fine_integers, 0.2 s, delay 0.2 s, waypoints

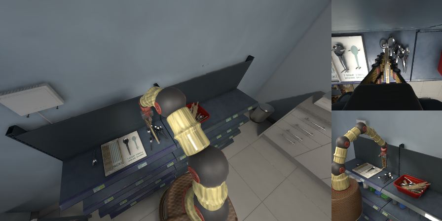R 632 207 138, 0 -1 -100, 28 -96 1, 11. Base. Camera 57 179 956, 65 -13 -75, -20 -98 0
63181,20749,13793,30994,4464,-77,1137,0,0,0

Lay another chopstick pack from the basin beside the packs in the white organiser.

60061,33258,12236,31104,4315,17,15,33,-102,1
